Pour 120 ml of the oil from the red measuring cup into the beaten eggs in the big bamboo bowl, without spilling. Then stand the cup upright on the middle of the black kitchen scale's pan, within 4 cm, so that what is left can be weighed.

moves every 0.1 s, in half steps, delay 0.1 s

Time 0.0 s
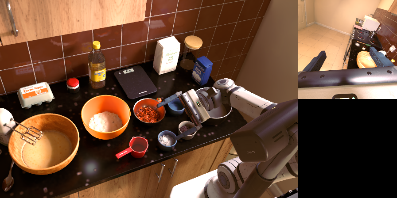C549 R533700404414521453448462577110e621656353

hold
R497504504498502498500
R494512509497504495500
R486524518494508489500
R478538526492512482500
R475550534488516477500
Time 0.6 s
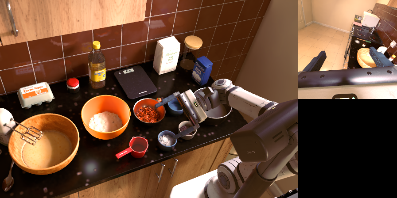C549 R532702406414524455449466579110e620656355

R473558539487520475500
R473562539487522473500
R474564537488522471500
R476566536490522471500
R480570537492524472500
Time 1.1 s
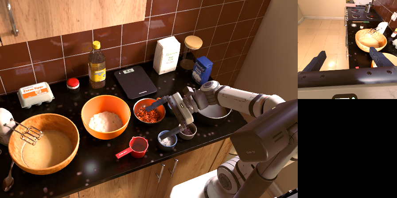C549 R524720417415542468460490591110e618652365

R482570537494524472500
R484570536494524472500
R487572534494526472500
R489574534496526473500
R493572533497526475500
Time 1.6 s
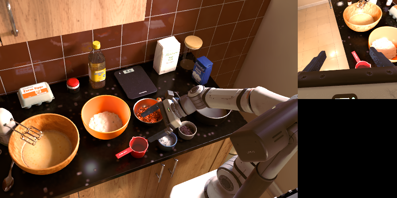C549 R519739427423561483482505598110e613650377

R495572534499526475500
R497572532501526474500
R499570533503528474500
R501572533507528475500
R504576531509528477500
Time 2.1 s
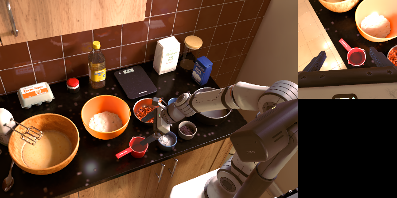C549 R518759436437578501508506600110e604649387

R501578523506520483500
R501580513504512491500
R503570505
R502550500
R500530500
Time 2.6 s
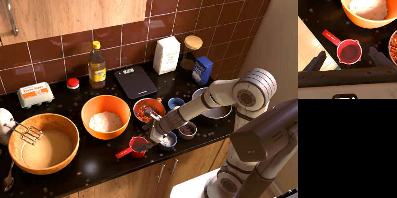C549 R518779440447584512521500598110e589651400

R500512500500500500500
hold
hold
hold
hold
R493506503500500502500
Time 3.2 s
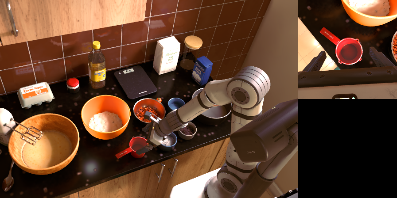C549 R518782440447584512521500598110e585652403

R487516503501502504490
R483532505501502504500
R482546507501502504500
R487558505
R493562503
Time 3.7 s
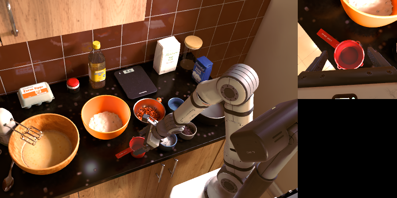C549 R515787441445582513522500598100e577656409

R498552502
R498536500
R498526500
R498520500
hold
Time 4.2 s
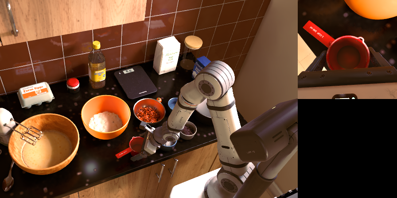C549 R514800442444582513523500597100e565663419

R500502500
hold
hold
R500500500500500500494
hold
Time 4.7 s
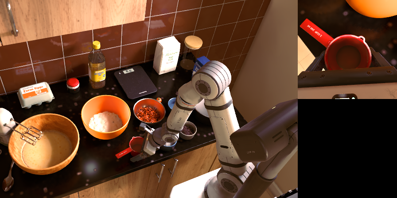C549 R514802442444582513523500597100e564664420

hold
R500500500500500500494
hold
R500500500500500500494
hold
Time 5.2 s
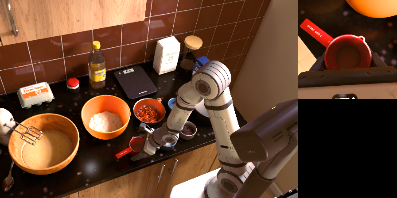C549 R514802442444582513523500597085e564664420

R500500500500500500494
hold
R500500498500500500494
hold
R500500500500500500494
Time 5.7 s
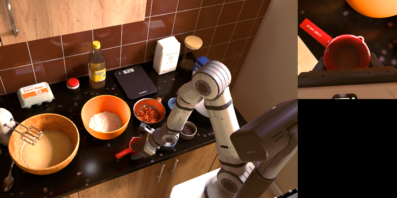C549 R514802442444582513523500597078e564664420

hold
hold
hold
hold
hold
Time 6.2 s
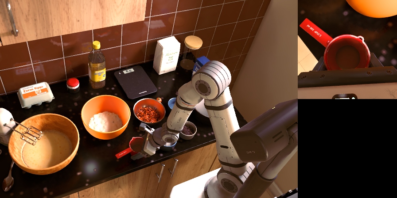C549 R514802442444582513523500597078e564664420

hold
hold
hold
hold
hold
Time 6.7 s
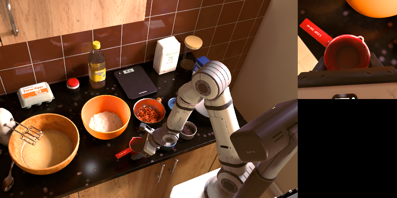C549 R514802442444582513523500597078e564664420

hold
hold
R500490500
R500480500
R500466500
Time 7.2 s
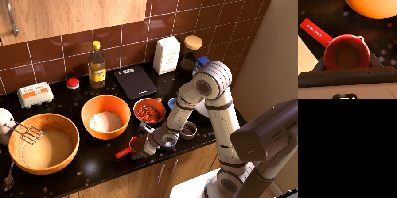C549 R513802442444582513523500597078e564664419

R498450500
R490434498
R482424498
R476422499500498500500
R471426502
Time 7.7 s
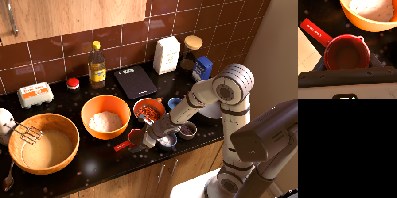C549 R511785441444582513522500597078e576656409

R463430500500498500500
R453432498500496500500
R439442497500496500500
R423466498500496500500
R408486499500496500500
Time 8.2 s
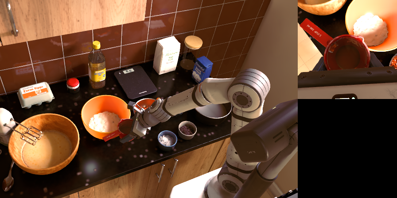C549 R498768441444582511519500598078e584652400

R402496498500496500500
R403498496500496502500
R405498494500494502500
R403500496
R403500496500496500500
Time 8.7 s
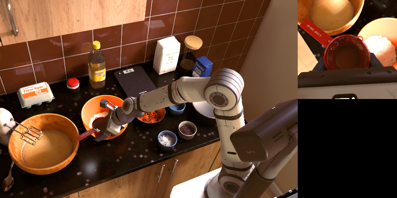C549 R472768440443582509515500599078e569657404

R405500496500496500500
R405498496500494500500
R407498497
R411500496500496502500
R421500496500496502500
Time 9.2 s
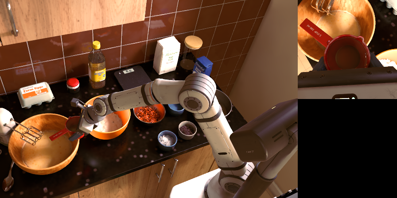C549 R445768439443582507511500599078e552667407

R435498499
R451498498500498500500
R467498499
R480498498500498502500
hold
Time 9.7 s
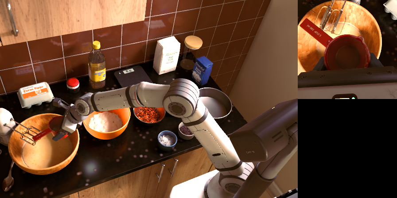C549 R431768439443582505508500600078e542675408

hold
R502498500
hold
hold
hold
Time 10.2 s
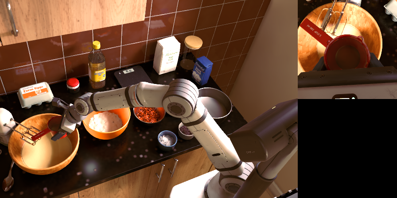C549 R431768438443582505508500600078e541675409

hold
hold
hold
R503498496493500494500
R503496495488500489500
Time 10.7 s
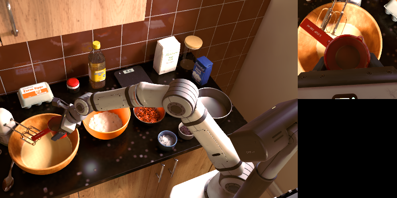C549 R431768438443582504508500600078e541675409

R505496495485500485500
R505496495481500482500
R505496495483502484500
R503496496486500487500
R503494495488500489500
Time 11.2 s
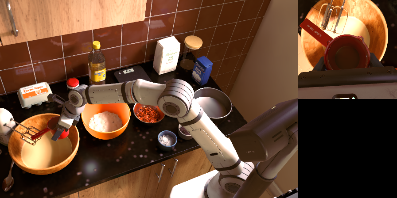C549 R432768437455589492509514599078e538679411

R505494495490500490500
R505496495490500490500
R503496496488500489500
R503496496488500489500
R505496497488500489500
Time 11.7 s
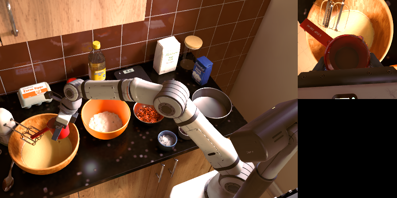C549 R432767436464592482511524597078e535682414

R505494497490500490500
R504496499490500490500
R502496498488500489500
R503494496488500489500
R503494496488500489500
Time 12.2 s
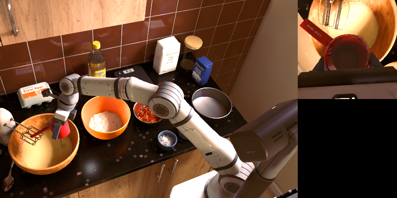C549 R433766435474592472514532594078e532687416

R503494496488500489500
R503496496488500489500
R502496498490500490500
R502496498490500490500
R502494498488500489500
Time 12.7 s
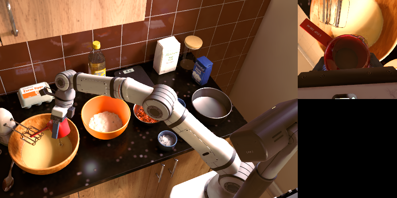C549 R434765434482591463517540590078e528694419

R500494498488502489500
R500492498488500489500
R502492498489500492500
R502494498491500492500
R502494498493500494500
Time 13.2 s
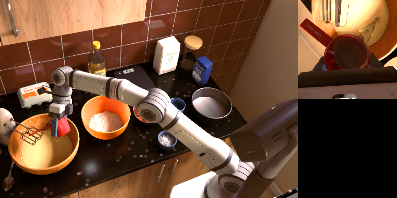C549 R434764434491588453522548585078e524702423

R500496500496500497500
R500496500498500498500
hold
hold
hold
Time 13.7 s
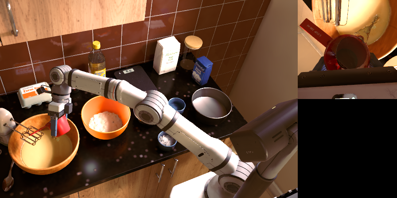C549 R434763434494587450523549584078e522706424

hold
hold
hold
R500500500502500502500
R500504500507500506500
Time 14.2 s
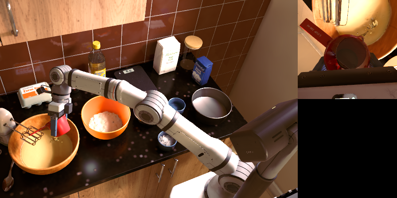C549 R434763434494587451523549584078e522706424

R500506500512500511500
R498508502519500518500
R497508504524500523500
R499508506527500526500
R497506505527500526500
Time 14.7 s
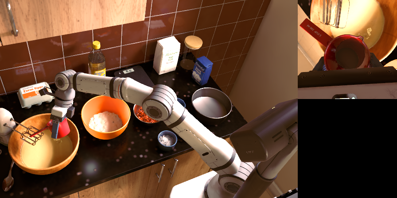C549 R434765434482591462517541590078e528695420

R494506507528500524500
R492506507528500524500
R492504507527500526500
R492504509527500526500
R492502511527500526500
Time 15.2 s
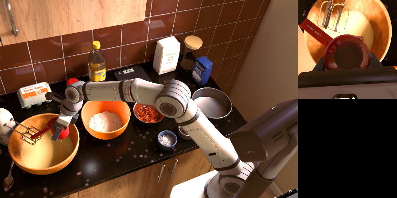C549 R432767436458590488510517598078e536681413

R490502510524500523500
R492500507521500519500
R495500505516500513500
hold
R500500502502500502500
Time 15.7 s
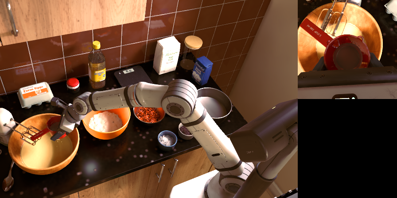C549 R430768438444582504508501600078e540676409

hold
hold
hold
hold
hold
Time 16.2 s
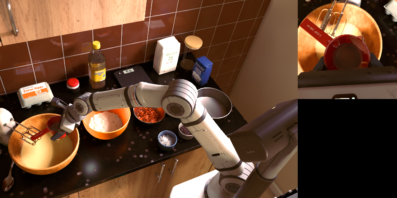C549 R430768439443582505508500600078e540676409

hold
hold
hold
hold
hold
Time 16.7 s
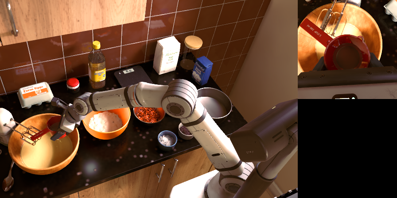C549 R430768439443582505508500600078e540676409

hold
hold
hold
hold
hold
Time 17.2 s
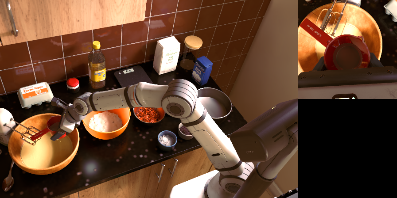C549 R430768439443582505508500600078e540676409

hold
R507498506
R515498515500502500500
R528496530500506500500
R540498543500510500500
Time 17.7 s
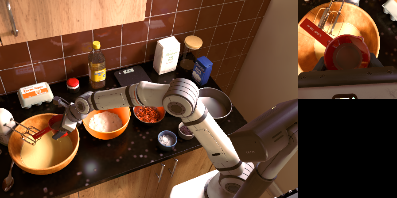C549 R432768441443582505509500600078e541675409

R553498558500512500500
R563498570500512500500
R572498576500514500500
R573498581500516500500
R575498581500516500500
